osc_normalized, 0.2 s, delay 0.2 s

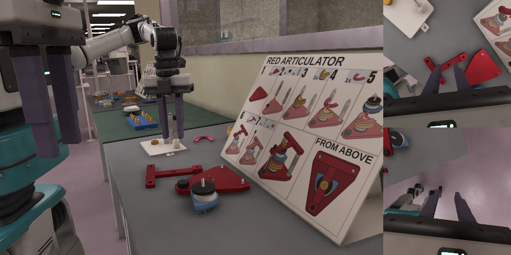R 345 -275 1138, 0 0 -100, -3 -100 0, 43. L 411 166 1016, 1 -1 -100, 99 -17 1, 33. Base. Camera 557 -610 1238, -11 96 -25, 99 10 -7

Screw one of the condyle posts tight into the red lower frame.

[0.000, 0.000, 0.000, 0.000, 0.000, 0.000, 0.33, -0.074, 0.256, 0.077, -0.009, 0.005, 0.057, 0.48, 0.000, 0.000, 0.000]
